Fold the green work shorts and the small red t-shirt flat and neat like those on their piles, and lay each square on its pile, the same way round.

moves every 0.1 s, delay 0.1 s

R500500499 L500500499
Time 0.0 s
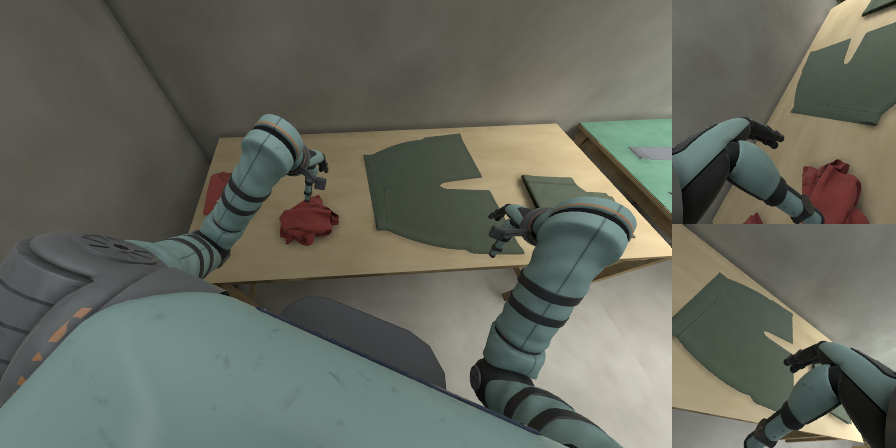C558 R589608310500600500536500593081t513490603i518589604m503590605e573619241 L490602342500600500463500407080t513510603i518411604m503410605e432610302 E522558

E490499
E466497
E438495
E422494
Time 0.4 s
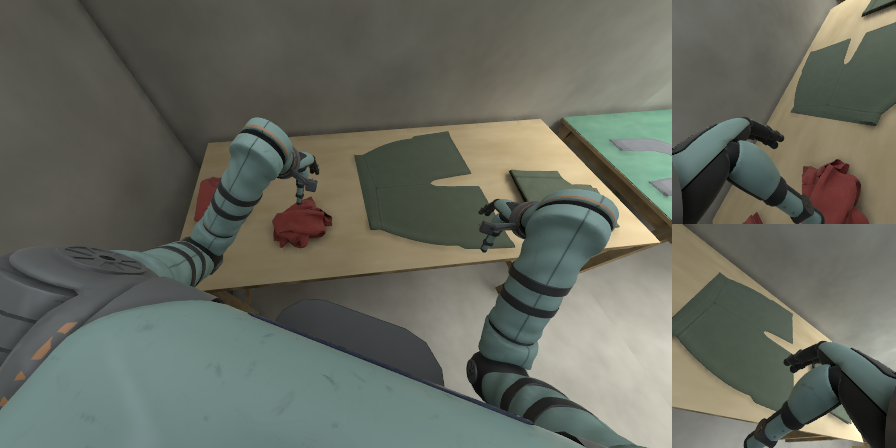C558 R582608317500600500529500596081t513490603i518589604m503590605e572619247 L481602340500600500471500404080t513510603i518411604m503410605e427610296 E517557

E428495
E453497
hold
hold
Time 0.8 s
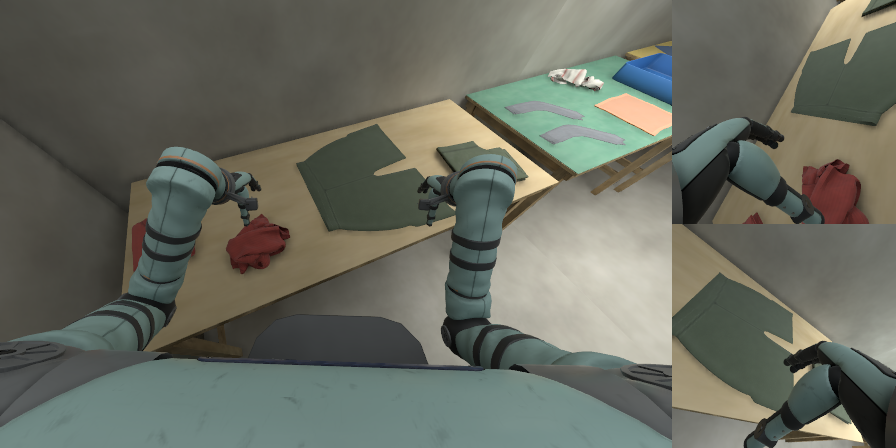C557 R556609335500600500501500600081t513490603i518589604m503590605e566620265 L452602330500600500499500400080t513510603i518411604m503410605e412610272 E501556

hold
hold
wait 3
B501495504
B503486511
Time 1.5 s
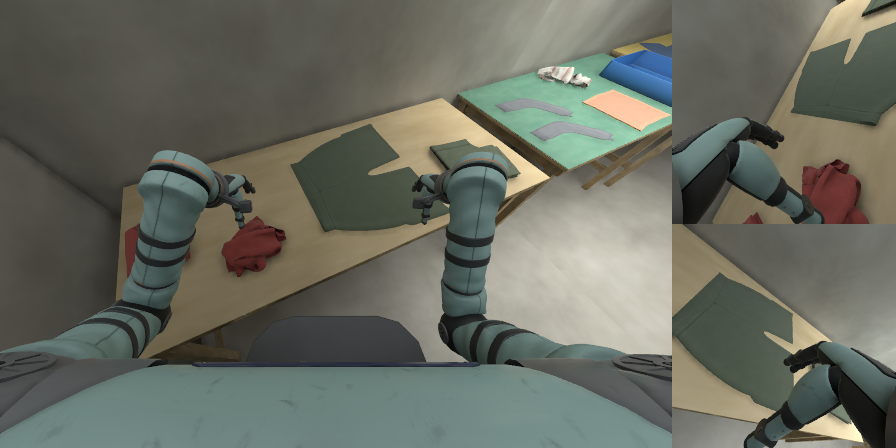C557 R554609336500600500500500600081t513490603i518589604m503590605e565620266 L451602329500600500500500400080t513510603i518411604m503410605e412610271 E500556

B505477518
B506470524
B508462530
B510455536
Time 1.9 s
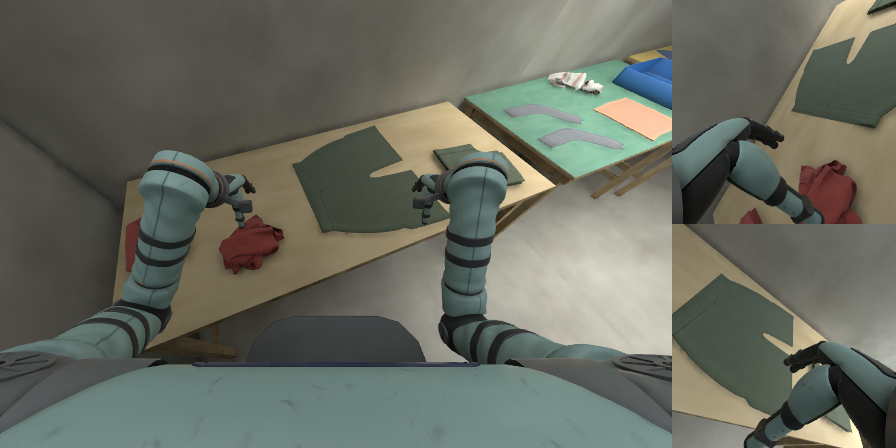C557 R555608336500600500500500600081t513490603i518589604m503590605e566620266 L451602329500600500500500400080t513510603i518411604m503410605e413610271 E500556

B511449541
B513444545
B514440549
B515437551
